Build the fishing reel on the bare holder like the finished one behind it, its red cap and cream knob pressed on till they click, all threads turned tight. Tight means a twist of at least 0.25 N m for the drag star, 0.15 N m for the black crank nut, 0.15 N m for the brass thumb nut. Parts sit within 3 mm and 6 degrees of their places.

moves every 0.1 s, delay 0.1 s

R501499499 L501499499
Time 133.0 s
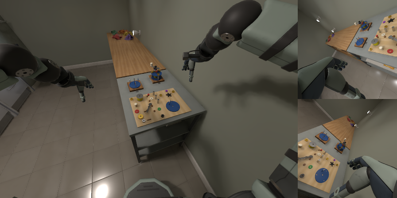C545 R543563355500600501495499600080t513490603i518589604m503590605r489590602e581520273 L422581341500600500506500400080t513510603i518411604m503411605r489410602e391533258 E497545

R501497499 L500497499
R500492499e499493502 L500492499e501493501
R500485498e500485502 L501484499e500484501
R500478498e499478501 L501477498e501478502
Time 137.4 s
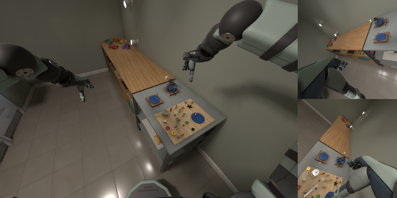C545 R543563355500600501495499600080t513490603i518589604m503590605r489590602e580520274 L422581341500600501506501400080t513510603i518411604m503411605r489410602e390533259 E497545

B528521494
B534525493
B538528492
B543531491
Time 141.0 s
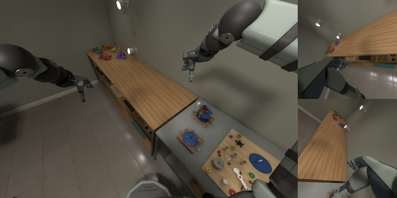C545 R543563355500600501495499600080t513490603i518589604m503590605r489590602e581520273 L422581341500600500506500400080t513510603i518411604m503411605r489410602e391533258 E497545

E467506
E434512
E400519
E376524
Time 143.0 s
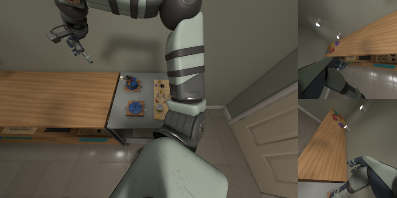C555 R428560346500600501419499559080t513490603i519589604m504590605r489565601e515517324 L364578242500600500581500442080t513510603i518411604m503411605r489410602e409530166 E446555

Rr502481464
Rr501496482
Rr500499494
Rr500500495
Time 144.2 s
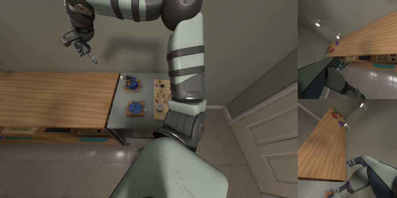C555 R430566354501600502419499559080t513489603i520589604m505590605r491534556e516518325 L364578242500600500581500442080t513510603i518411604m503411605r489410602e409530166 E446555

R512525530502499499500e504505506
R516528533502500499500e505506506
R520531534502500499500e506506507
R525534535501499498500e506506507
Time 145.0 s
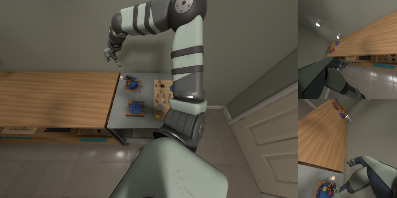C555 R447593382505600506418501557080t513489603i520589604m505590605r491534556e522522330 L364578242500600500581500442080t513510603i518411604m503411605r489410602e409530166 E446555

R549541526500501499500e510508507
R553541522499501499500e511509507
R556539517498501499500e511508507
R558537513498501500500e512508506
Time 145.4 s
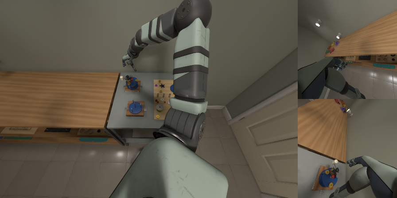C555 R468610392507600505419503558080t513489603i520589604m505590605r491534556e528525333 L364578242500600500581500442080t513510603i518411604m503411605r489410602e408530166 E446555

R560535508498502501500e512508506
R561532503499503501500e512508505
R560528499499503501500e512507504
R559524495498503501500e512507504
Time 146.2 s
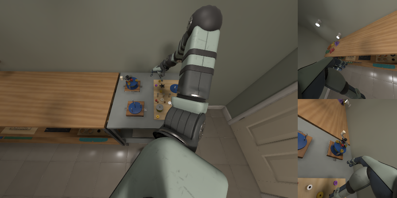C555 R515633392504600500423503564080t513489603i520589604m505590605r491534556e538530336 L363578242500600500581500442080t513510603i518411604m503411605r489410602e408530166 E446555

R542507485499504501500e509505501
R538505486500504501500e508504500
R533503486500504501500e507504500
R528501487500503501500e506503500
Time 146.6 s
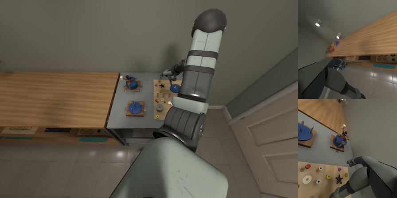C555 R532637387502600500427501569080t513489603i520589604m505590605r491534556e542532336 L363578242500600500582500442080t513510603i518411604m503411605r489410602e408530166 E446555

R523500488500502501500e505502500
R518500490501502501500e504502501
R513499492501502501500
R509499495
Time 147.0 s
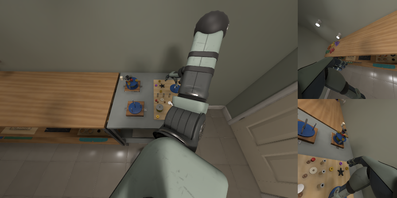C555 R541637383500600500430500571080t513489603i520589604m505590605r491534556e545533336 L363578242500600500581500442080t513510603i518411604m503411605r489410602e408530166 E446555

R505499497500501500500
hold
hold
hold
hold
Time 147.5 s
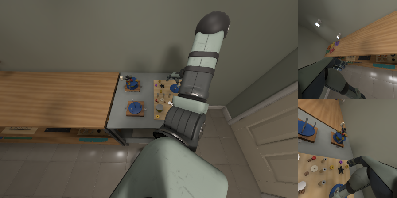C555 R543637382500600500431500572080t513489603i520589604m505590605r491534556e546533336 L363578242500600500581500442080t513510603i518411604m503411605r489410602e408530166 E446555

hold
R500498498
hold
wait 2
R501503499t500503501i500494501m500497500e497504504
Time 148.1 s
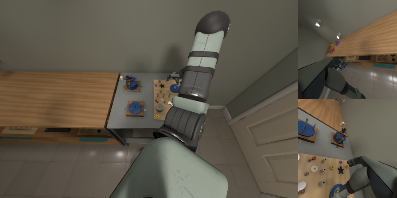C555 R543637382500600500431500572080t513489603i520589604m505590605r491534556e545533336 L363578242500600500581500442080t513510603i518411604m503411605r489410602e408530166 E446555

R501509499t500506501i500491501m500493500e496510507
R501521499t500509501i500489501m500491500e498519512
R501532500t500510500i500490500m500490500
R502542500t500511500i500490500m500489500
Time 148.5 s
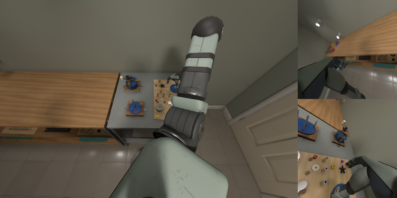C555 R543643382500600500430500572070t513497605i520578606m505582605r491534556e545537339 L363578242500600500582500442080t513510603i518411604m503411605r489410602e408530167 E446555

R503547501t500511500i500489500m500489500
R502545500t500511500i500489500m500489500
R501538500t500511500i500490500m500489500
R500526499t500510500i500495500
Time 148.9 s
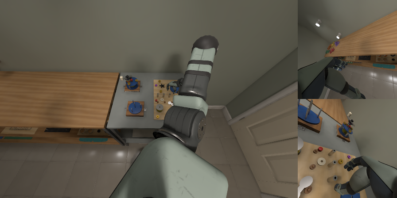C555 R543662382500600500430500572043t513510605i520565606m505568605r491534556e551552343 L363578242500600500581500442080t513510603i518411604m503411605r489410602e408530166 E446555

R500515498t500503500i500497500m500495500
R500506498t500503500i500498500m500496500
Rt500504499i500496499m500497499
Rt501520495i499489497m500491497r500500498
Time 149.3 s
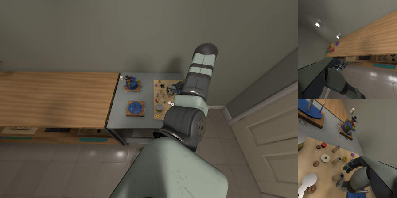C555 R543668383500600500430500572031t513517605i520560606m505561605r491534556e554558344 L363578242500600500581500442080t513510603i518411604m503411605r489410602e408530166 E446555

Rt500501500i500501500m500499500r501500500
Rm500502501r500500501
Ri501506501r500500501
hold
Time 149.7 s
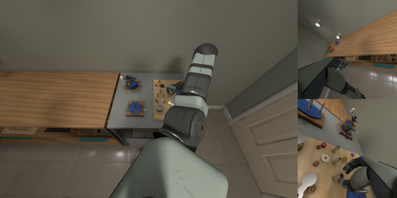C555 R543668383500600500430500572025t513521604i520559605m505559605r492534556e554558344 L363578242500600500582500442080t513510603i518411604m503411605r489410602e408530166 E446555

hold
R501501499
R501504499
R500509499
R500511499
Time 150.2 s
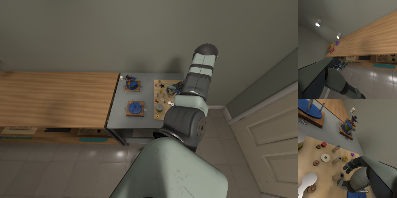C555 R543669383500600500430500572028t513519604i520560605m505560605r492534556e555559344 L363578242500600500581500442080t513510603i518411604m503411605r489410602e408530166 E446555

R500510499
R500507498501500500500
R500504498
hold
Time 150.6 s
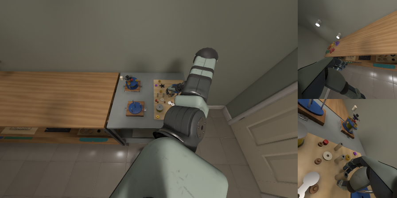C555 R543673383500600500430500572028t513519604i520560605m505560605r492534556e557563343 L363578242500600500581500442080t513510603i518411604m503411605r489410602e408530166 E446555

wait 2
Rt500504500i500497500m500497500
Rt500505500i500496500m500495500
Rt500505500i500496500
Rt500504500i500496500m500495500
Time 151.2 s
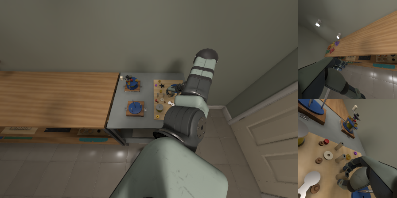C555 R543674383500600501431500572023t513522604i520558605m505557605r492534556e557564343 L363578242500600500582500442080t513510603i518411604m503411605r489410602e408530166 E446555

Rt500504500i500496500m500495500
Rt500504500i500496500m500495500
Rt500504500i500496500m500495500
Rt500504500i500496500m500495500
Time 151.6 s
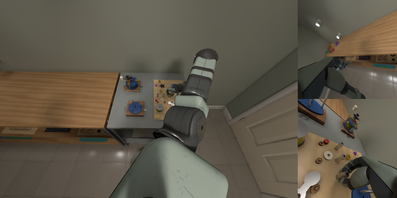C555 R543674383500600501431500572013t513526604i520553605m505551605r492534556e557564343 L363578242500600500581500442080t513510603i518411604m503411605r489410602e408530166 E446555

Rt500499500i500495500m500500499
Rt500503499i499499500m500499499
Rt500508498i499499499m500498499r500500498
Rt501508498
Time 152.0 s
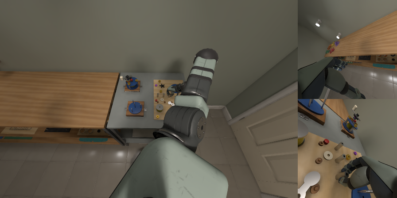C555 R543674383500600501430500572011t513526605i520550606m505549605r492534556e557564343 L363578242500600500581500442080t513510603i518411604m503411605r489410602e408530166 E446555

Rt501505498r500500497
Rt501504499i500497499m500497499
Rt500504499r500500498
Rr500501498
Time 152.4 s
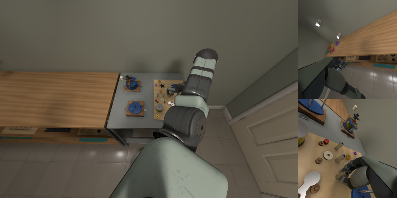C555 R543674383500600501430500572009t513528604i520551605m505549605r492534553e557564343 L363578242500600500581500442080t513510603i518411604m503411605r489410602e408530166 E446555

hold
R500496499
R500492499
R499483498t500505499
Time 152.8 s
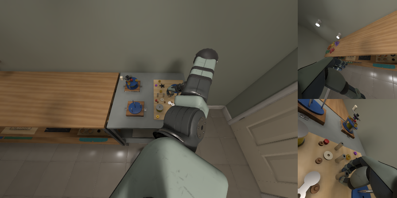C555 R543674383500600501430500572009t513527604i520551605m505549605r492535551e557563343 L363578242500600500581500442080t513510603i518411604m503411605r489410602e408530166 E446555

R496473496
R487468492t500506499e485470499
R474472485500499500500r500500499e482469498
R463479479500498500500
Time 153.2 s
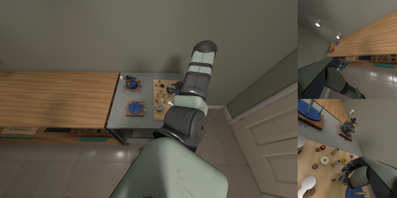C555 R541664381500600501431499572009t513528605i520551605m505549605r492535551e552554343 L363578242500600500582500442080t513510603i518411604m503411605r489410602e408530166 E446555

R455485476500497500500
R452488474t501506498
R452488474499498500500
R452488474499497500500
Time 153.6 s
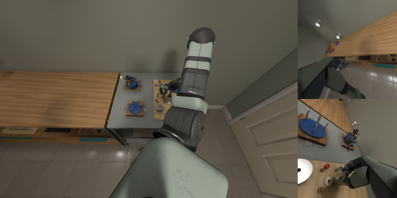C555 R523657373500600501429499570009t513528605i520551605m505549605r492535550e543544343 L363578242500600500582500442080t513510603i518411604m503411605r489410602e408530166 E446555

R452488474500497500500
R452488473500497501500e480488497
R452488474500498501500e478489497
R452489474500498500500e471490497
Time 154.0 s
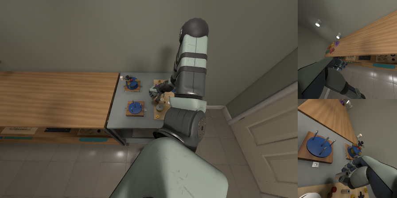C555 R503653362500600500426500567009t513528604i520551605m505549605r492535550e534538342 L363578242500600500582500442080t513510603i518411604m503411605r489410602e408530166 E446555

R452491474500498500500
R452493474500497500500
R452494474
R455498476500498500500
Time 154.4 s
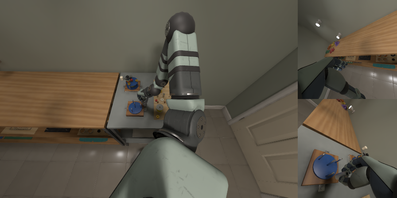C555 R483649352500600500424500565009t513528604i520551605m505549605r492535550e520534340 L363578242500600500582500442080t513510603i518411604m503411605r489410602e408530166 E446555

R461502478500498501500
R472506484500498501500
R485508491m500496498
R495507496
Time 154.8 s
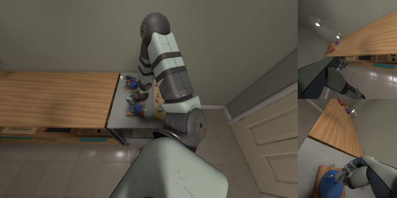C555 R466650343500600501422499563009t513528604i520551605m505549605r492535550e502534336 L364579242500600500582500442080t513510603i518411604m503411605r489410602e409530167 E446555

hold
hold
hold
hold
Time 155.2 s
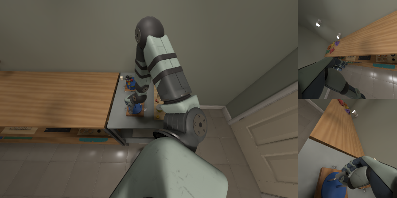C555 R464652342499600500422499562009t513528604i520551605m506548605r492535550e499536336 L364578242500600500581500442080t513510603i518411604m503411605r489410602e408530166 E446555

hold
hold
R502500501
hold
hold
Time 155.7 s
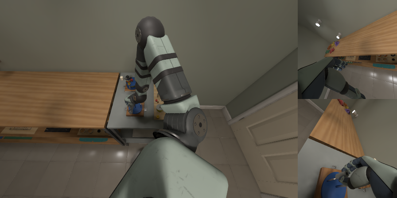C555 R465652342499600501422499562009t513528604i520551605m506548605r492535550e499536336 L364578242500600500581500442080t513510603i518411604m503411605r489410602e409530166 E446555

R501499500
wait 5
R502501500501500500500
R503503500502500500500
R503504500502500500500
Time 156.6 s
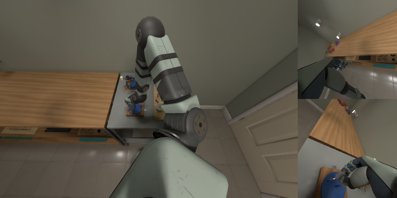C555 R465652342499600501422499562009t513528604i520551605m506548605r492535550e499536336 L364578242500600500581500442080t513510603i518411604m503411605r489410602e408530166 E446555

R501503500
hold
R501500499
hold
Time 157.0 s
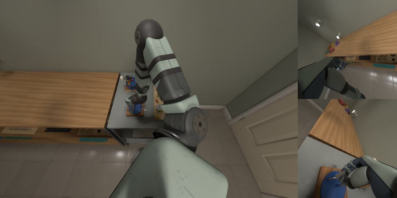C555 R465654343499600503422498562009t513528604i520551605m506548605r492535550e498538337 L364578242500600500581500442080t513510603i518411604m503411605r489410602e409530166 E446555

hold
Rt499505499
hold
hold
R501499500500500501500
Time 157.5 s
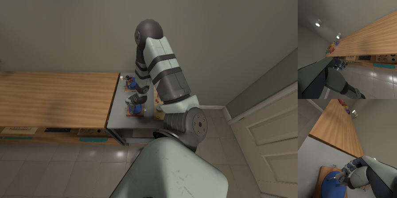C555 R465654342499600503422498562009t513528605i520551605m506548605r492535550e498538337 L364578242500600500581500442080t513510603i518411604m503411605r489410602e408530166 E446555

hold
R501501500
R501502499
R501503499
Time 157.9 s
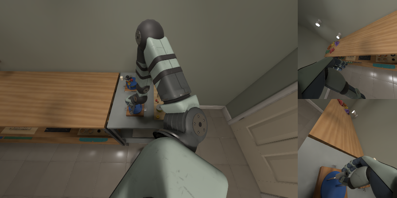C555 R465654343499600503422497562009t512528605i520551605m506548605r492535550e499538337 L364578242500600500581500442080t513510603i518411604m503411605r489410602e408530166 E446555

R501504500
R501504500
R501503500t501506498m499498499
R501502499
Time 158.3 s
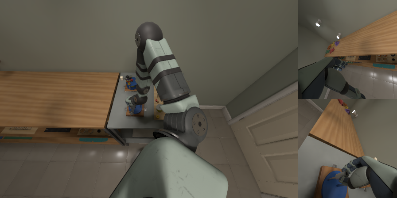C555 R465656343499600503422497562009t512528605i520551605m506548605r492535550e498540338 L364578242500600500581500442080t513510603i518411604m503411605r489410602e409530166 E446555

hold
hold
hold
R501503500
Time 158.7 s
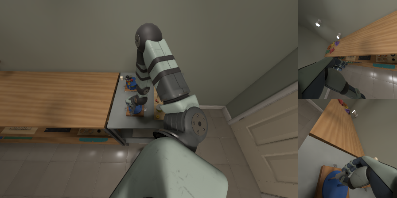C555 R465656342499600503422497562008t513529604i521551605m505548604r492535550e498541338 L364578242500600500581500442080t513510603i518411604m503411605r489410602e408530166 E446555

R501507500
R501513500
R501518500
R501522500
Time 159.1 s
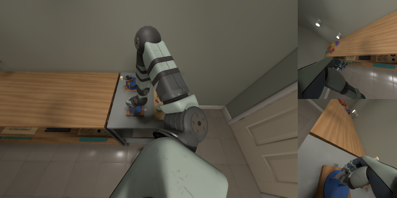C555 R465659343499600503422497562008t513529604i521551605m505547604r492535550e497544339 L364578242500600500581500442080t513510603i518411604m503411605r489410602e408530166 E446555

R501522499
R501517499
R501511499
R501505499
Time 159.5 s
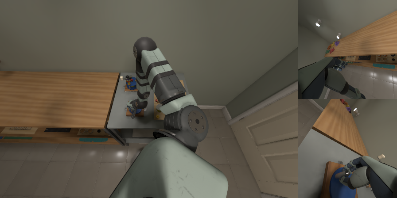C555 R465668342499600503422497562008t513529604i521551605m505547604r492535550e495553342 L364578242500600500581500442080t513510603i518411604m503411605r489410602e408530166 E446555

hold
hold
Rt501503499
Rt500501500i500499500m500499500
Rt500499500i500501500m500501500
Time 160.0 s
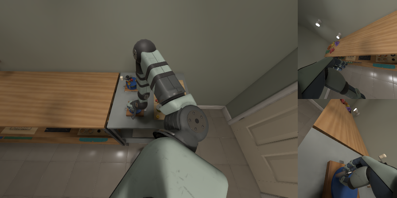C555 R465669342499600503422497562008t513528604i521551605m505547604r492535550e494554342 L364578242500600500581500442080t513510603i518411604m503411605r489410602e408530166 E446555

hold
Rt500499500i500501500m500502500
Rt500499500i500501500
Rt500497500i500503500m500504500
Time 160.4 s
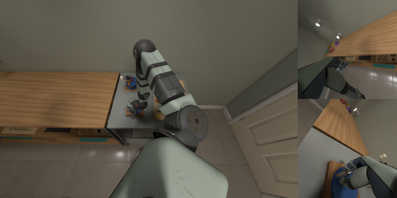C555 R465669342499600503422497562011t512527604i521552605m504548604r492535550e494554342 L364578242500600500581500442080t513510603i518411604m503411605r489410602e408530166 E446555

Rt500495500i500505500m500509500r500500502
R501500500m500507501r500499503
Ri499503500r500499504
Rt500498500m501502501r500499503
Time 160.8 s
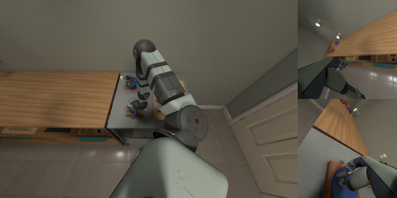C555 R465669342499600503422497562021t512523604i521557605m505556605r492534552e494554342 L364578242500600500581500442080t513510603i518411604m503411605r489410602e409530166 E446555

Rr500500502
hold
Rr500500501
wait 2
R501495500t501498500i500502500m500502500
R501489500
